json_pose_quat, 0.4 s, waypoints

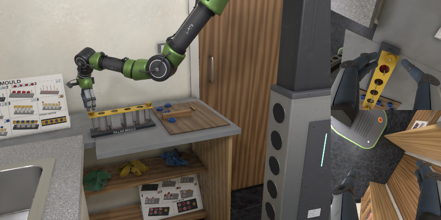R 179 -159 904, 26 16 -95, 72 62 30, 126, tips 0 -75 146, 12 74 147, -12 74 147. L 412 754 1011, -7 0 -100, 91 41 -7, 51, tips 0 43 146, 12 -25 147, -12 -25 147. Base. Camera -814 583 1384, 93 -14 -33, -17 -98 -6
{"right": {"position": [0.179, -0.159, 0.904], "rotation": [0.086, 0.416, 0.896, 0.130], "gripper": 0.126, "thumb": [0.000, -0.075, 0.146], "index": [0.012, 0.074, 0.147], "middle": [-0.012, 0.074, 0.147]}, "left": {"position": [0.412, 0.754, 1.011], "rotation": [0.029, -0.544, -0.838, 0.021], "gripper": 0.051, "thumb": [0.000, 0.043, 0.146], "index": [0.012, -0.025, 0.147], "middle": [-0.012, -0.025, 0.147]}, "base": [0.000, 0.000, 0.000]}

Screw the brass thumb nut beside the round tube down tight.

{"left": {"position": [0.422, 0.753, 1.004], "rotation": [0.006, -0.391, -0.920, 0.002], "gripper": 0.039, "thumb": [0.000, 0.035, 0.146], "index": [0.012, -0.023, 0.147], "middle": [-0.012, -0.024, 0.147]}}
